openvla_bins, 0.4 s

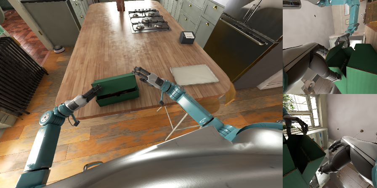R -15 -99 547, -78 -35 53, -41 -36 -84, 67, tips 15 6 124, 21 88 126, 4 89 125. L -235 -16 527, 44 -59 68, -68 28 68, 80, tips 15 1 124, 21 -95 125, 5 -94 125. Base. Head -18 55. Camera 1475, 0 -57 -82

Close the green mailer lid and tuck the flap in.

131 127 112 79 126 152 175 128 126 128 128 128 128 128 128 128 128 128 128 128 128 128 211 128 128 128 128 129 128 128 128 128 128 128 128 128 128
